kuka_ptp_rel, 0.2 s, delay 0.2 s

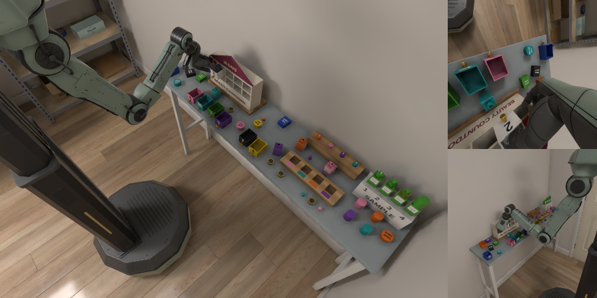R joints -11 18 105 3 -90 -105, 674 79 134, 66 -43 -62, -2 81 -59, 40, tips 18 15 149, 20 96 150, 8 52 89, -13 48 80. Torso joints 689. Base. Camera 72 -767 1008, 34 44 -83, 77 -63 -2

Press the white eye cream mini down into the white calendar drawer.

PTP_REL {A1 0.00, A2 0.16, A3 -0.34, A4 0.00, A5 0.18, A6 -0.01}
GRIP(36.7)
SET_thumb({thumb_x 1.0, thumb_y 1.0, thumb_z 0.0})
